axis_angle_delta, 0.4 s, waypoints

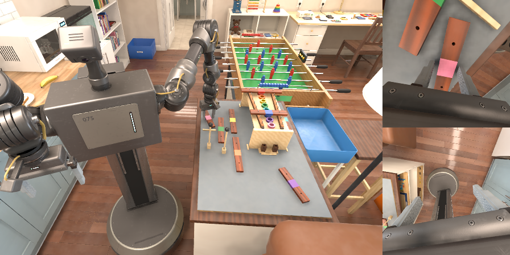R 358 -146 382, 0 0 -100, 0 -100 0, 110. L -171 529 30, 0 0 -100, -8 -100 0, 50. Base. Camera 764 92 866, -70 24 -67, 33 95 0

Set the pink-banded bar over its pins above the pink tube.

right position: 0.1 0.0 0.0
left position: 0.0 0.0 -0.1; rotation: 0.03 1.00 -0.03 0.1; gripper: 2.5
base: 0.0 0.0 0.0
